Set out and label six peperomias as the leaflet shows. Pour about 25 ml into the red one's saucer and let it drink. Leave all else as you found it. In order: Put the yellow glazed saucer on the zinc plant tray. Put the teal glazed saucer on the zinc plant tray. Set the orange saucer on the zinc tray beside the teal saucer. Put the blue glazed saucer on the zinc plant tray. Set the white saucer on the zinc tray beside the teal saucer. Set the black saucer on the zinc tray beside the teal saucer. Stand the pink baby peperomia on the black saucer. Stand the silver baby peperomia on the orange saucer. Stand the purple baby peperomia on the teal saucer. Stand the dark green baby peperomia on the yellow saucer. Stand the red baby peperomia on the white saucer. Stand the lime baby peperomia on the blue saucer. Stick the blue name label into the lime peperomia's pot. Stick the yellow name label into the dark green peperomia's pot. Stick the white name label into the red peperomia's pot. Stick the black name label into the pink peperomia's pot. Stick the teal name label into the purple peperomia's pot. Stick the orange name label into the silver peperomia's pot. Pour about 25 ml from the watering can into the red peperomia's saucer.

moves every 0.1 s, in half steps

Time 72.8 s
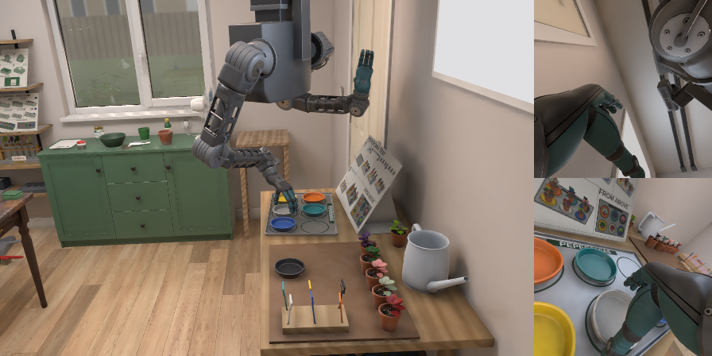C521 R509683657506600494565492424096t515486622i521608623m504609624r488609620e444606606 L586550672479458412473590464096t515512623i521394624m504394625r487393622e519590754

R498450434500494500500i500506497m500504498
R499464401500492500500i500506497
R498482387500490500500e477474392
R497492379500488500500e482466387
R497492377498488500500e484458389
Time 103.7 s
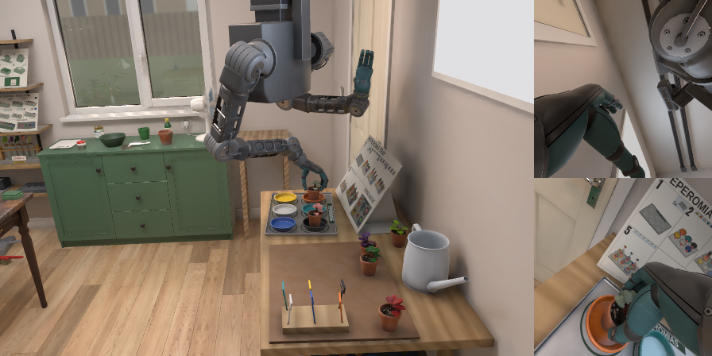C521 R541677686501600500600499505054t515510624i521578625m504581625r488575621e452607623 L585550672479458412473590464096t515512623i521394624m504394625r487393622e519590754

Rt500484500i500519500m500516500r500518501
Rt500487500i500516500m500514500r500518500
Rt500492500r500516500
Rr500507499
hold
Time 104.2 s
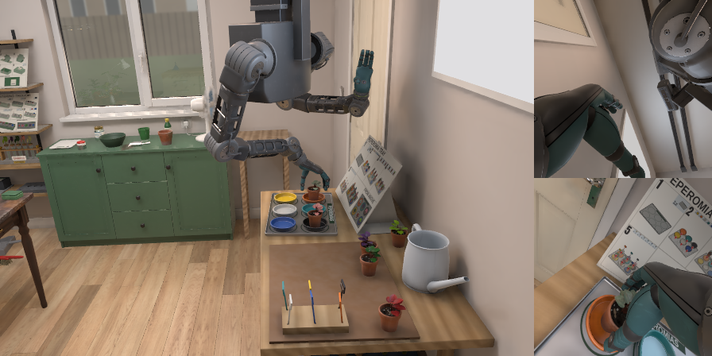C521 R541677686501600500600499505083t515497625i521595626m504596626r487595622e452607623 L586550672479458412473590464096t515512623i521394624m504394625r487393622e519590754

hold
R500482500
R500460498t500499500i500502500m500501500r500502500
R502434489500494500500
R508422472500484500500e487504468
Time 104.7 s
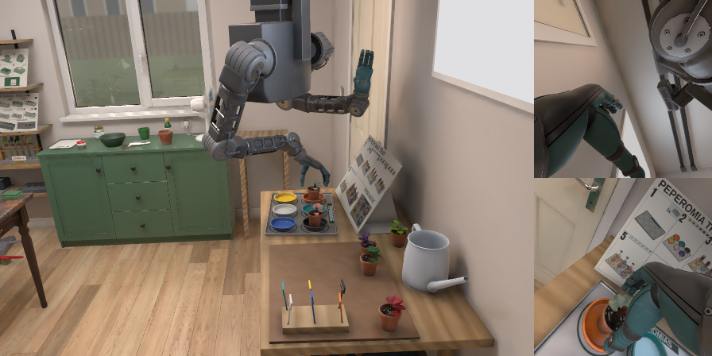C521 R541670686501600500600499507085t515497625i522597626m504597626r487597621e450606623 L585550672479458412473590464096t515512623i521394624m504394625r487393622e519590754

R517438439500466500500e500518425
R522466409500450500500e520526383
R528486392498440500500e540524356
R530492392500438500500
R530496392500440500500
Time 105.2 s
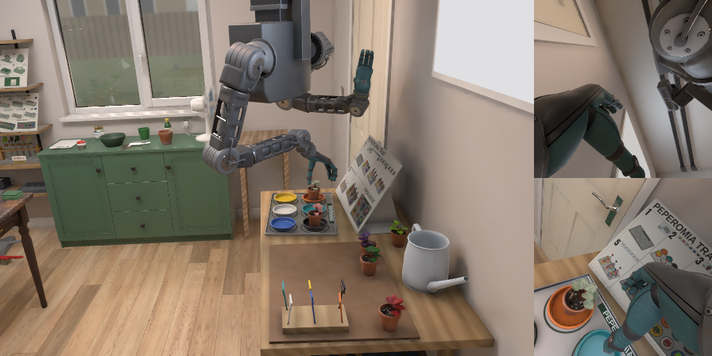C521 R546661665501600500588500547086t515496625i521597626m504597626r487598621e456611594 L585550672479458412473590464096t515512623i521394624m504394625r487393622e519590754

R527496390500440500500
R527496390500440502500
R528496392500440502500
R528498392500440502500
R528500392500440502500
